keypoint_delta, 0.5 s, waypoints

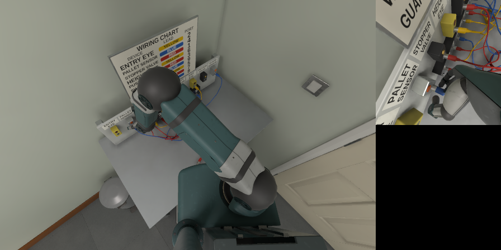R -304 795 408, -85 53 2, 47 73 50, 14, tips 17 27 106, 17 69 107, 6 43 70. Camera 941, 0 88 47, 100 0 0

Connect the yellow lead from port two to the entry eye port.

R537463502513521489510512487t500501500i500498500m500500504
